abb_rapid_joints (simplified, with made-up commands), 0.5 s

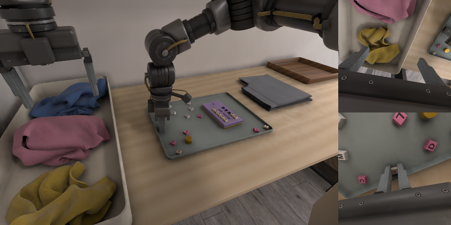R joints 95 35 -118 95 -64 2 100, 533 -291 19, 0 0 -100, -77 64 0, 14. L joints 120 -11 -116 69 -70 39 149, 550 -35 252, 0 0 -100, -36 -93 0, 110. Torso joints 688. Camera 192 21 423, 56 -58 -59, -71 -70 1
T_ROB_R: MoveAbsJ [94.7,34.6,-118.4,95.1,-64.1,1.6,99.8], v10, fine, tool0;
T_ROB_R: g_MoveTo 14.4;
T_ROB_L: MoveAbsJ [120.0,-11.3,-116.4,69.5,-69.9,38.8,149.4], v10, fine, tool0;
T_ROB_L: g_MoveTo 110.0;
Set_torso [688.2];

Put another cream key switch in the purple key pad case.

T_ROB_R: MoveAbsJ [101.3,39.9,-120.3,101.7,-65.8,4.0,83.0], v100, fine, tool0;
T_ROB_R: g_MoveTo 0.0;
T_ROB_L: MoveAbsJ [119.9,-11.4,-116.4,69.4,-69.9,38.7,149.5], v10, fine, tool0;
